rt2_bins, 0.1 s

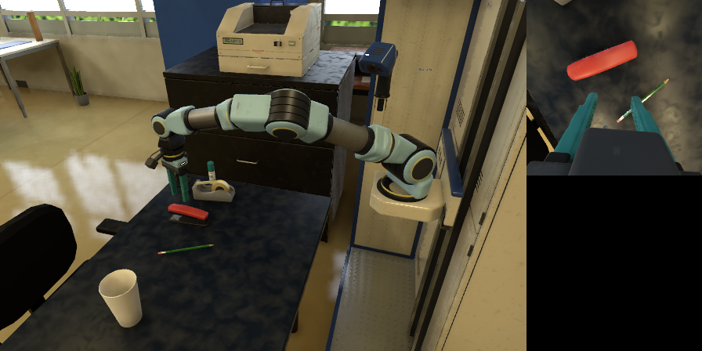R 353 -784 146, 1 -1 -100, 35 94 -1, 45. Camera 1123 -205 783, -79 -30 -53, -34 94 -4

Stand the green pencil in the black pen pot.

0 136 132 124 126 122 116 111
